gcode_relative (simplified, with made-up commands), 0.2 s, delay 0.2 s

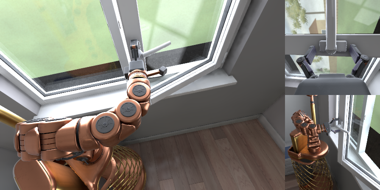R 456 -155 489, 76 65 8, 6 5 -100, 96. Camera 115 -499 819, 42 45 -79, 60 -79 -13

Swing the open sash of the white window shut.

G91 G1 X23.2 Y42.1 Z0.3 A-0.6 B0.8 C2.1 S96.0
